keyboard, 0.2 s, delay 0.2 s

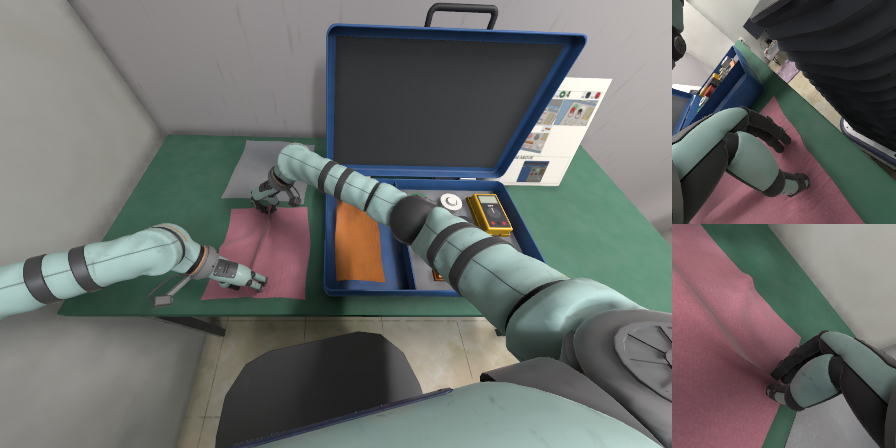R -177 533 381, 0 100 1, -100 0 1, 7, tips 13 30 104, 18 47 105, 3 53 104. L -191 532 156, 0 100 0, -100 0 1, 39, tips 13 -14 105, 18 -66 105, 3 -65 105. Base. Head -12 49. Camera 1325, 3 84 53, 100 -3 0

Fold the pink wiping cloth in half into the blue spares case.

R> z4 L> d1 r4 x28 thumb 1 -6 -2 index 0 5 -1 middle 0 4 0
